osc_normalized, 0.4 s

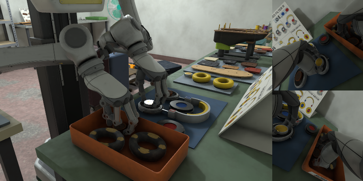R 544 -253 20, 1 1 -100, 100 3 1, 46, tips 14 20 134, 26 82 135, 7 82 135, -11 44 71. L 539 -104 31, -1 -2 -100, -100 0 1, 29, tips 15 -28 134, 26 -73 135, 7 -73 135, -12 -47 60. Base. Camera 860 -575 310, -57 72 -39, 78 62 0

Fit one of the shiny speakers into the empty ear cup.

[0.000, 0.000, 0.000, 0.000, 0.000, 0.000, 0.12, 0.000, 0.000, 0.000, 0.000, 0.000, 0.000, 0.000, 0.000, 0.000, 0.000, 0.000, 0.000, -0.002, 0.001, -0.015, 0.000, 0.000, 0.000, 0.74, 0.000, 0.000, 0.000, 0.000, 0.000, 0.000, 0.000, 0.000, 0.000, 0.000, 0.000, 0.000, 0.000, 0.000, 0.000]
